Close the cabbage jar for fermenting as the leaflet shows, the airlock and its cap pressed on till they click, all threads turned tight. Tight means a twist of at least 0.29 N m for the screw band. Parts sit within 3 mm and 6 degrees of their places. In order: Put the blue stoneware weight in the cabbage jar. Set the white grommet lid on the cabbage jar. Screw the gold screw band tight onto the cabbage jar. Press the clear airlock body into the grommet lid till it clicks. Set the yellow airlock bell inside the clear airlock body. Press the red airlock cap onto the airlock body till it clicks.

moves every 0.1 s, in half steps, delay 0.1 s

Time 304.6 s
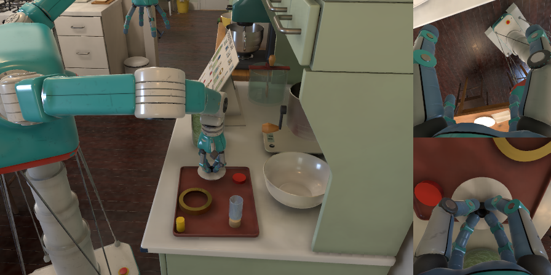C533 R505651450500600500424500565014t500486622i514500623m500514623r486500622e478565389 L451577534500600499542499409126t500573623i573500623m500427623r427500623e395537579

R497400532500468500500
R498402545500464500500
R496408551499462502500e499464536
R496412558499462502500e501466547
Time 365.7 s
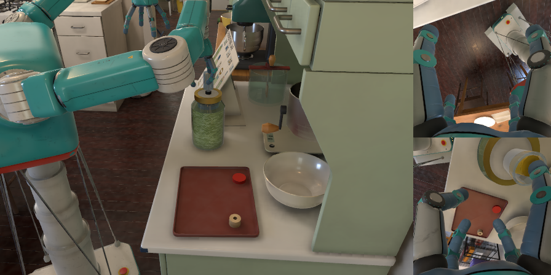C533 R495601487500600500589500454051t500468624i575500622m500532623r467500624e481564417 L451577534500600499542499409126t500573623i573500623m500427623r427500623e395536579

R496498495
hold
R497496498
hold
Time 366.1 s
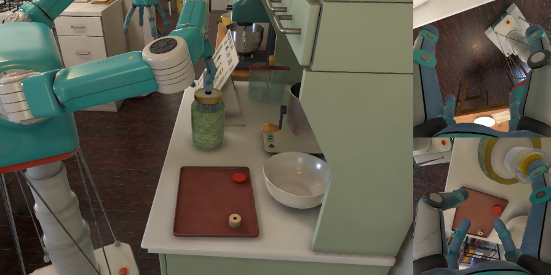C533 R494601486500600500589500454051t500468624i575500622m500532623r467500624e481564417 L451577534500600499542499409126t500573623i573500623m500427623r427500623e395536579

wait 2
R496498502
hold
R496498502
R496500499
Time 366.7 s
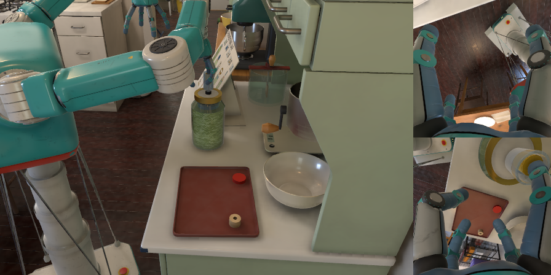C533 R494601487500600500589500454051t500468624i575500622m500532623r467500624e481564417 L451577534500600499542499409126t500573623i573500623m500427623r427500623e395536579

hold
R498498496
R498498496
R498498496i499500501
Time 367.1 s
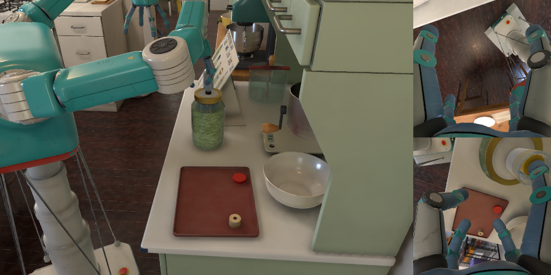C533 R494602486500600500589500454051t500468624i575500622m500532623r467500624e481564416 L451577534500600499542499409126t500573623i573500623m500427623r427500623e395536579

Ri497500501
R497498498i497500502
R497498498i496500502
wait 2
Ri498500500
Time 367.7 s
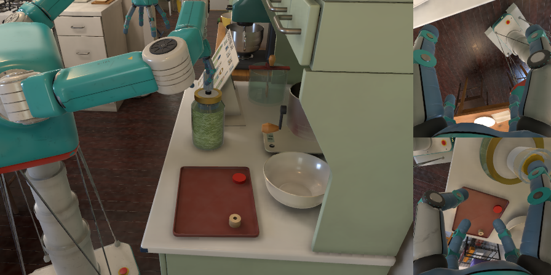C533 R494601486500600501589500454051t500468624i574500622m500532623r467500624e481564416 L451577534500600499542499409126t500573623i573500623m500427623r427500623e395536579

Ri500500499
R500498497i501500499
R501498496
Ri501500500
Ri499500501
Ri497500501
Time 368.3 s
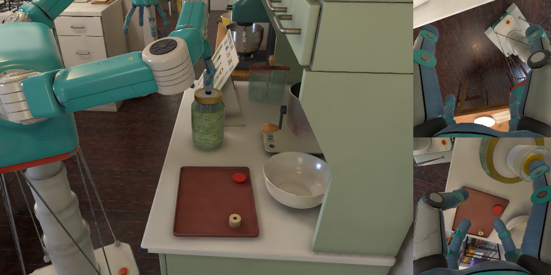C533 R494602486500600500589500454051t500468624i576500621m500532623r467500624e481564416 L451577534500600499542499409126t500573623i573500623m500427623r427500623e395536579

Ri497500502
Ri497500502
hold
hold
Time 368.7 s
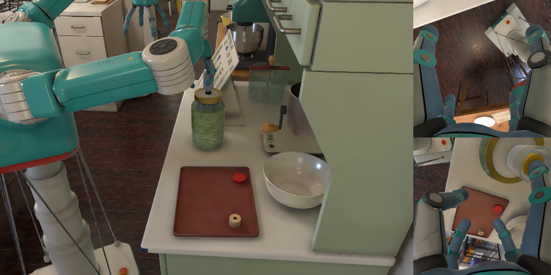C533 R494601486500600501589500454051t500468624i575500622m500532623r467500624e481564416 L451577534500600499542499409126t500573623i573500623m500427623r427500623e395536579

Ri499500500
Ri502500498
R498496499
R498492499i502500498
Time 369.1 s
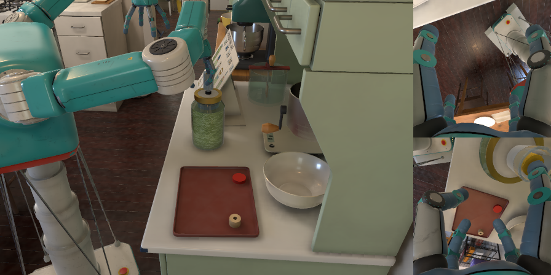C533 R494601486500600501589500454051t500468624i575500622m500532623r467500624e481564416 L451577534500600499542499409126t500573623i573500623m500427623r427500623e395536579

R498484499i500500499
R497478498i499500501
R497476498i498500501
R498474499i498500501e495478504
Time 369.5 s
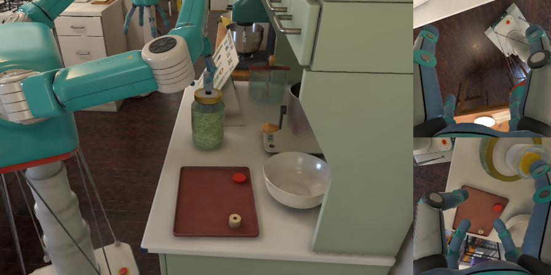C533 R494598485500600500589500454051t500468624i576500621m500532623r467500624e481562416 L451577534500600499542499409126t500573623i573500623m500427623r427500623e395536579

R498480499i499500501
hold
R498496499
hold
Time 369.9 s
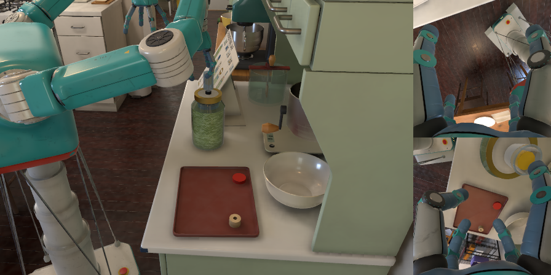C533 R494596485500600500589500454051t500468624i575500622m500532623r467500624e480560416 L451577534500600499542499409126t500573623i573500623m500427623r427500623e395536579

hold
R502480494500504500500i489500501r501500500e496480499
R510468485500506500500i486500501e491466492
R531482463500508500500i487500500e495482472
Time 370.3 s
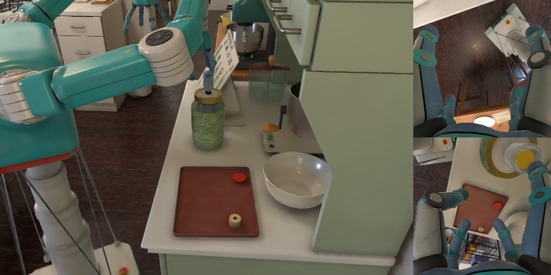C533 R494594485500600500588500453051t500468624i572500623m500532623r467500624e480558416 L451577534500600499542499409126t500573623i573500623m500427623r427500623e395536579

R547512443500508500500i489500500
R551546438500508500500i489500500
R546568444500510500500i488500500
R540580450500510500500i489500500
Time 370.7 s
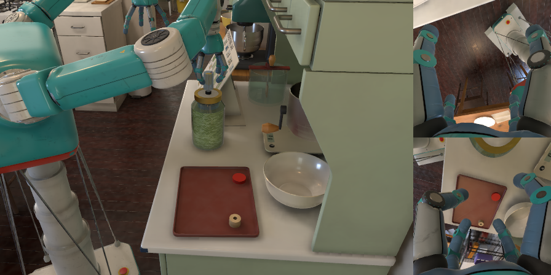C533 R503597475500600500586500448051t500468624i556500623m500532623r468500624e480559408 L451577534500600499542499409126t500573623i573500623m500427623r427500623e395536579

R538582453500510500500i489500500
R536586455500510500500i488500500
R535586456500510500500i488500500
R535586456498510499500t500502499i499500500m500498500r502500499
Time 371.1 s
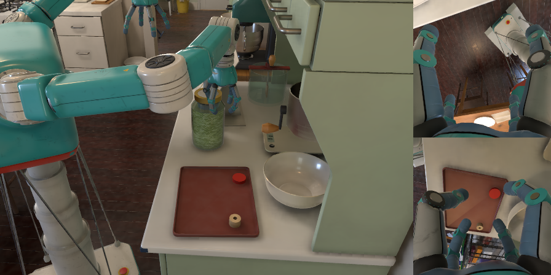C533 R514618463499600500581501441051t500468624i541500623m500532623r468500624e481571398 L451577534500600499542499409126t500573623i573500623m500427623r427500623e395536579

R535586456498510499500t500500499i493500500m500500501r500500499
R531586458501510498500
R530586460501510498500t500499500m500501500r499500500
R528584463500510500500
